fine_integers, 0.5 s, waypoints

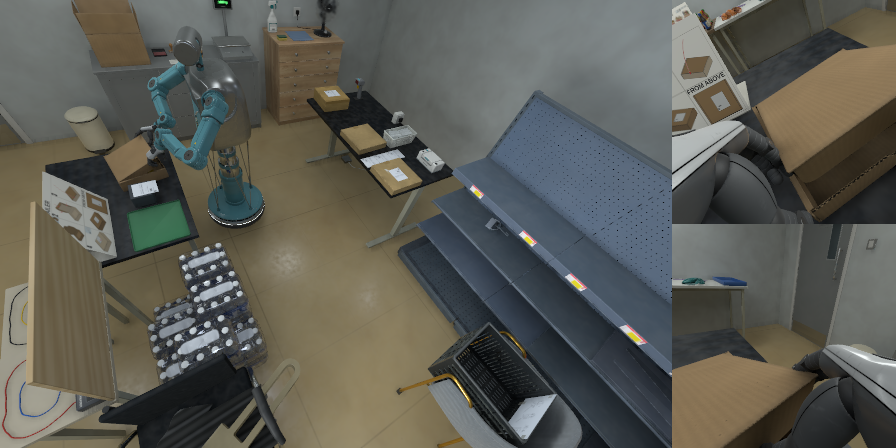R 467 -101 871, 52 30 -80, 59 -81 8, 66, tips 11 14 124, 20 103 123, 4 86 125. L 412 113 882, -15 -26 -95, -97 -14 19, 40, tips 15 -19 124, 22 -73 125, 4 -75 125. Base. Camera 312 1677 2104, -42 -46 -78, -85 50 16
46666,-10070,87125,-27156,-9240,-9348,6552,1082,1415,12385,1967,10287,12253,382,8646,12470,41220,11297,88188,21696,-18299,737,4000,1539,-1875,12398,2165,-7298,12549,430,-7454,12487,0,0,0

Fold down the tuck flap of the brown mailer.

45965,-8988,85221,-26831,-9415,-9829,5904,1547,758,12462,2081,9039,12544,432,8703,12551,40634,10221,86102,21667,-19265,1679,3895,1526,-1892,12397,2578,-7342,12555,434,-7434,12482,31,59,1
